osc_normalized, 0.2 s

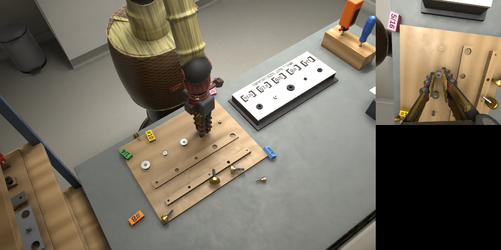R 485 -23 42, 0 0 -100, 96 26 0, 18. Base. Camera 1026 -256 891, -55 19 -81, 45 89 -9

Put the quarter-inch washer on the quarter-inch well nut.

[0.001, 0.022, 0.056, -0.004, 0.001, 0.015, 0.75, 0.000, 0.000, 0.000]
